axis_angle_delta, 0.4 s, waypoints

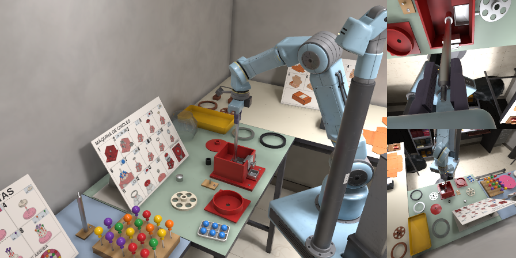R 437 215 261, 1 0 -100, 69 -73 0, 20. Base. Camera -616 843 918, 80 -33 -50, -38 -92 0

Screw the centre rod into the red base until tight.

position: 0.3 0.6 0.0; rotation: 0.00 0.01 1.00 48.2
